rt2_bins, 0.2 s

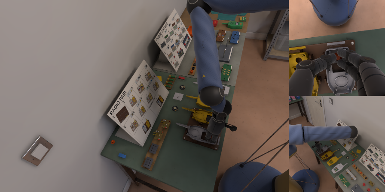R 422 -105 42, -1 1 -100, 36 93 0, 1, tips 0 -12 177, 15 10 179, -15 12 178. Base. Camera 541 371 979, 26 -57 -78, -96 -24 -15

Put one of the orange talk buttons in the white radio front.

0 128 128 128 128 128 128 255 128 125 129 128 132 129 128 131 129 128 128 128
